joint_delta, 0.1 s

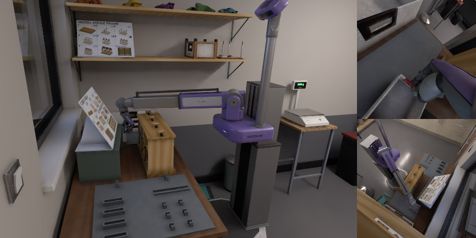R joints 27 84 309 -7 -96 149, 724 -377 93, 39 2 -92, -92 -5 -39, 0, tips 15 39 121, 23 55 121, 6 54 122, -8 29 71, -16 30 61. Torso joints 710. Base. Camera 815 1351 757, -27 -91 -31, -96 27 3

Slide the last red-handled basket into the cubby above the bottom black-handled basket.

R503533485495469480499t502515493i499493498m500493497r500499496l500500498 B500500500
